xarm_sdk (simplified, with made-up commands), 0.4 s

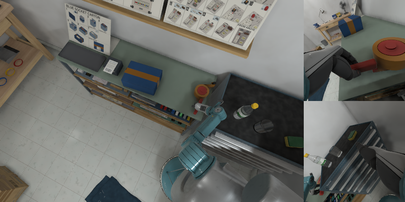R 249 -170 1050, 34 92 -22, 84 -40 -36, 30, tips 56 104 74, 27 144 96, 5 154 102. L 418 383 888, 30 18 -94, 51 -86 -1, 17, tips 13 -29 124, 21 -59 124, 5 -63 126. Base. Camera -92 342 2072, 23 25 -94, 72 -70 -1
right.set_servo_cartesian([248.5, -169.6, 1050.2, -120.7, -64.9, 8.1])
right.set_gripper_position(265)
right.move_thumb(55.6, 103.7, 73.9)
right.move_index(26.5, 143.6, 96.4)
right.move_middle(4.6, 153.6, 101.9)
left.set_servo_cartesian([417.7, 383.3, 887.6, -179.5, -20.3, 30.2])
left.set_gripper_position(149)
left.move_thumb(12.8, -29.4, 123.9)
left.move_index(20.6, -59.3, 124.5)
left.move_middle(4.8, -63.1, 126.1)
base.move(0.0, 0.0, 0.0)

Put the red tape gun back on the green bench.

right.set_servo_cartesian([248.5, -169.6, 1050.3, -120.7, -64.9, 8.1])
right.set_gripper_position(263)
right.move_index(26.6, 142.9, 97.0)
right.move_middle(4.8, 153.0, 102.4)
left.set_servo_cartesian([427.2, 386.2, 879.9, -180.1, -20.2, 30.5])
left.set_gripper_position(11)
left.move_thumb(19.0, -59.3, 112.9)
left.move_index(19.8, -43.2, 118.4)
left.move_middle(5.0, -49.6, 119.7)
